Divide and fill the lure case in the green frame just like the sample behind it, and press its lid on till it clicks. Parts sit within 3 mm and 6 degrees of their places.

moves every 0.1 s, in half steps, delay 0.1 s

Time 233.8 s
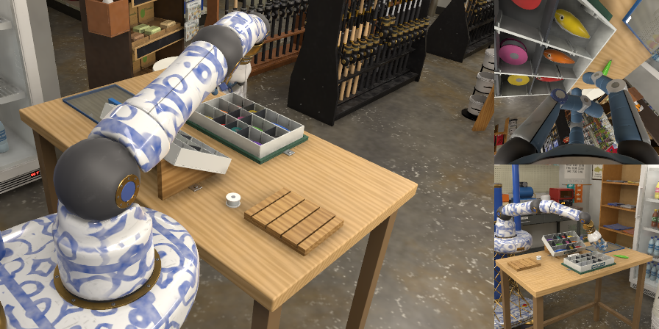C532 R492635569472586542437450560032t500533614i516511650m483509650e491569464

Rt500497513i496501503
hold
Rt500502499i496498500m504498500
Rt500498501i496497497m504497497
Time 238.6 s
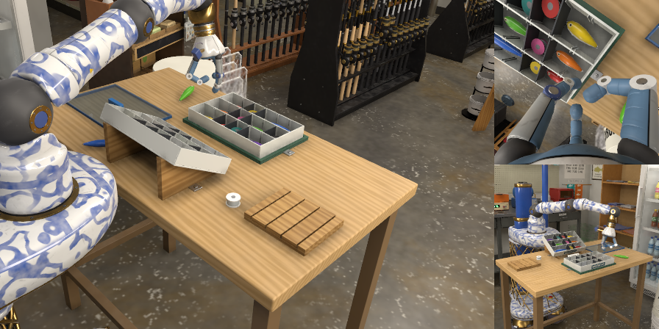C532 R489636572524594477432534565009t500500646i516510608m484509609e443571511

R507504493497500495500
hold
hold
R510498489508524499500
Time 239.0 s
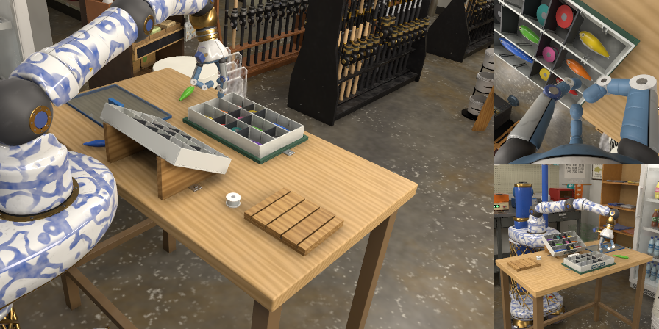C532 R490637571526593475433536565009t500500646i516510608m484509609e443571511

R521496479518546498500
R526496475523556497500
R521498479523558497500
R519498482522560499500
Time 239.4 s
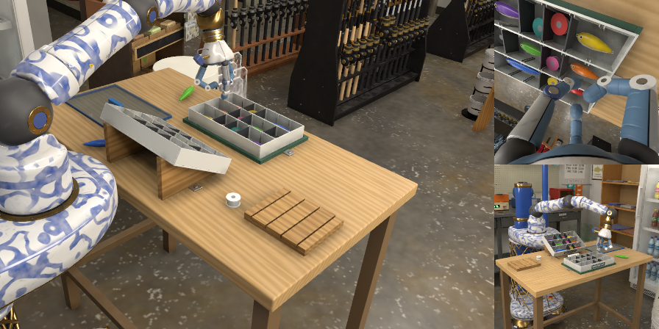C532 R494637567520596481463526589009t500500646i516510608m484509609e447562506

R519496482522560501500
R521498481520560503500
R519498482518560502500
R519498482518560504500
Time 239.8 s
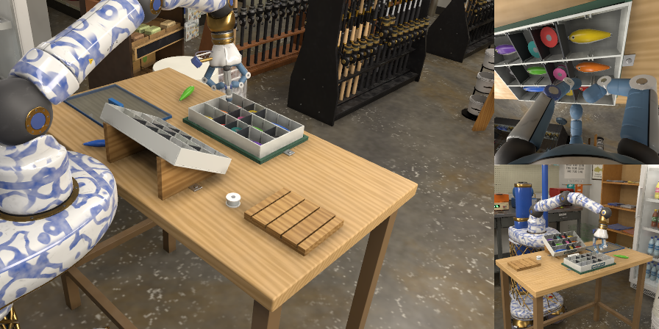C532 R498636563512599488506511599009t500500646i516510608m484509609e451556502

R519500482515560506500
R521500481513560506500
R521500481513560506500
R523498477513560508500
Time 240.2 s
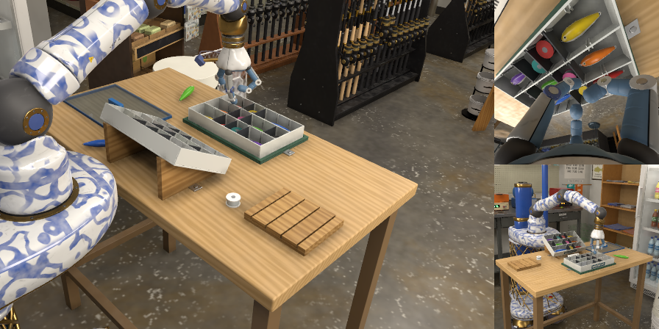C532 R502637559505600495549502587009t500500646i516510608m484509609e454553498

R523498477511554510500
R516498484505534507500
R507500495502512502500
R500500500
